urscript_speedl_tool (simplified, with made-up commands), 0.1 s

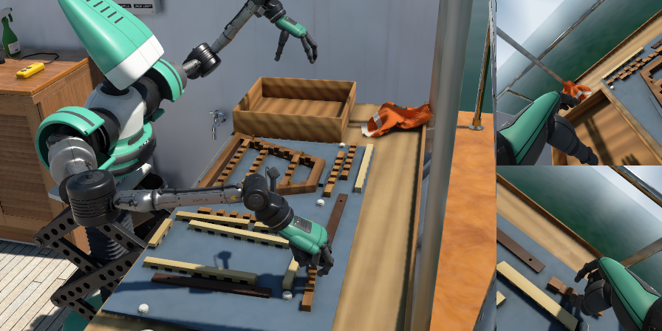R 89 764 954, 1 99 11, 98 1 -19, 6, tips 15 30 124, 21 69 125, 6 34 76, -12 69 122, -19 33 63. L 118 576 1763, 0 100 0, -95 0 32, 96, tips 15 12 123, 21 -106 124, 4 -106 125, -12 -107 122, -28 -104 102. Base. Camera 1677, -3 48 88, 100 6 0

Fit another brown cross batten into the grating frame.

right: speedl(in_tool([-0.011, -0.001, 0.014, 0.00, 0.00, 0.00]), a=5)
right: rq_move(239)
right: set_thumb([0.000, 0.000, 0.000])
right: set_index([0.000, 0.000, 0.000])
right: set_middle([0.000, 0.000, 0.000])
right: set_ring([0.000, 0.000, 0.000])
right: set_little([0.000, 0.000, 0.000])
left: speedl(in_tool([0.000, 0.000, 0.000, 0.00, 0.00, 0.00]), a=5)
left: rq_move(0)
left: set_thumb([0.000, 0.000, 0.000])
left: set_index([0.000, 0.000, 0.000])
left: set_middle([0.000, 0.000, 0.000])
left: set_ring([0.000, 0.000, 0.000])
left: set_little([0.000, 0.000, 0.000])
set_base([0.000, 0.000, 0.00])
